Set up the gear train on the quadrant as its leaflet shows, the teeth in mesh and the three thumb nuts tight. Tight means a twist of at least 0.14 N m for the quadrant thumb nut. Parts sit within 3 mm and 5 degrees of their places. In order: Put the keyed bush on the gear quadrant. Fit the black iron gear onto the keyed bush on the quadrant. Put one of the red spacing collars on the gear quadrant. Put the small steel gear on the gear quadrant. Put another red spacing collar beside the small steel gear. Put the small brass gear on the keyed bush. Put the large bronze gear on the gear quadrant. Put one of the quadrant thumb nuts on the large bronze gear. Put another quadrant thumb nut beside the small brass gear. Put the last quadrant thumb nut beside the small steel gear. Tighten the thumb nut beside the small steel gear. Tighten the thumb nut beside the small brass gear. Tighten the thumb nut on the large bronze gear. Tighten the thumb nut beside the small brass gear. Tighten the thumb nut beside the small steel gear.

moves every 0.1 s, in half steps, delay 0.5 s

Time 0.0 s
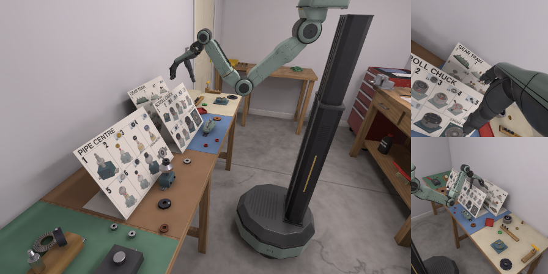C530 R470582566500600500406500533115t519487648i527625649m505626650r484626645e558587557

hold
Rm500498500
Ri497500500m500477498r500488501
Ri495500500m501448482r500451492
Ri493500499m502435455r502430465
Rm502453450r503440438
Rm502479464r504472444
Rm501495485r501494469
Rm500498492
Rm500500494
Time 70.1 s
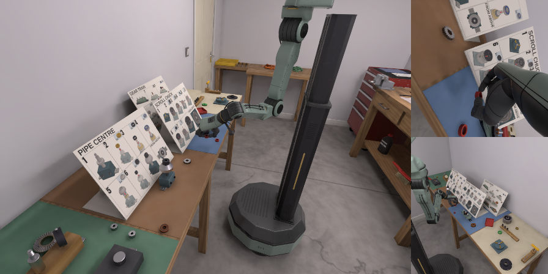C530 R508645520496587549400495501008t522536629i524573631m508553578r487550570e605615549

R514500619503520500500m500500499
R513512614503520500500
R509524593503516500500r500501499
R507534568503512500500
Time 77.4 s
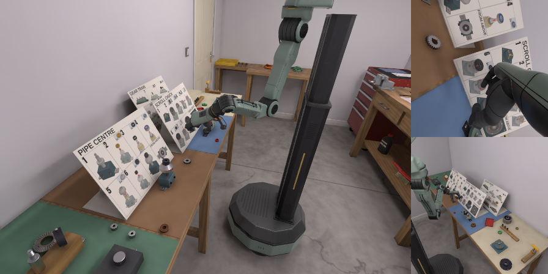C530 R494641507493585552400496492031t521521630i521591632m507553590r487548580e590611536

R485542446497490500500
R493538474497494500500
R498528490
R500518500
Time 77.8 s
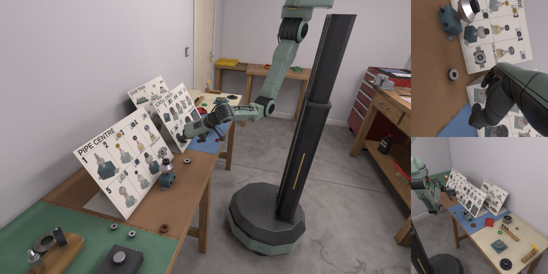C530 R487644485487584552402497479031t521521630i521591632m507553590r487548580e583606526

hold
hold
R500502500
hold
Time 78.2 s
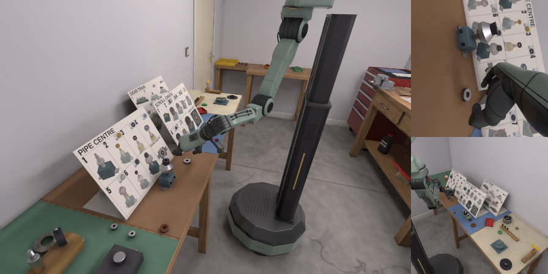C530 R483653472483584551404498472031t521521630i521591632m507553590r487548580e579601519

hold
hold
R501506498
R501514498499500502500
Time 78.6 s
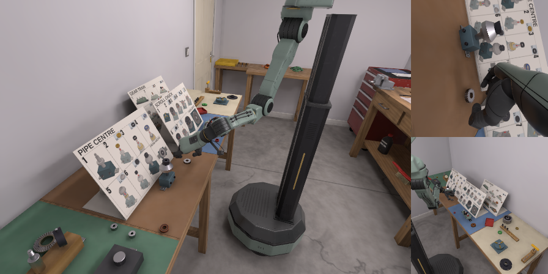C530 R483655472483585550404497471031t521521630i521591632m507553590r487548580e579602519

R501520498
R503524500
R503522500
R500518500
R498510499
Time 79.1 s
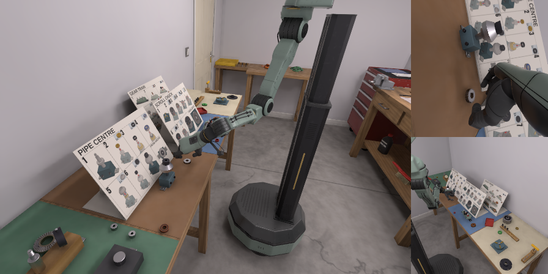C530 R484656472483585550404497471031t521521630i521591632m507553590r487548580e579602519

R500506500
hold
hold
hold
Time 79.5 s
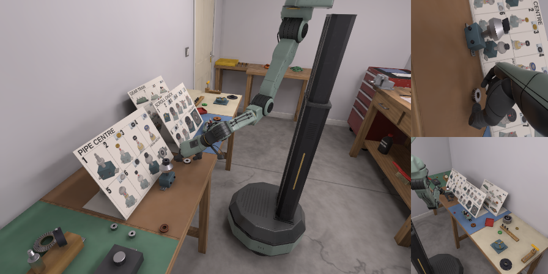C530 R484661472482585550404497471031t521521630i521591632m507553590r487548580e579602519

Rt501504499i501497499
R500502500t501505499i501495499
Ri501496499
Ri500497499
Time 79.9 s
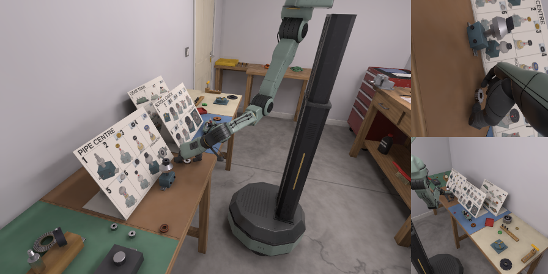C530 R484662471482585549404497471031t521521630i521591632m507553590r487548580e579602519

Ri500495500
Rt500503500i500495500
Rt500504500i500495500
Rt500504500i500501500
Rt500502500
Rt501501499i501496499m500500499r500500499
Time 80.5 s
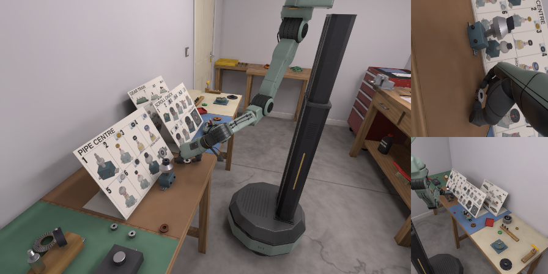C530 R484663471482585549404497471024t522526629i522586630m507553590r487548580e579602519

Rt500504498i501491497m501500496r500500496
Rt501507497i502489496
Ri501492497m500500496r500500496
Rt501509497i502490497m500500496r500500497
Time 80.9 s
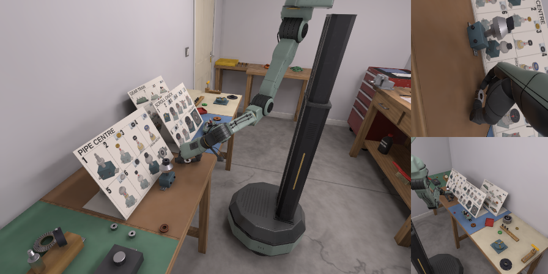C530 R484663471482585549404497471019t522530629i523583631m507553589r487548580e579601519

Rm500500496r500500497
Rt500507498i501492498m500500496r500500497
Rt500504498i500495498m500500496r500501497
Rr500501497
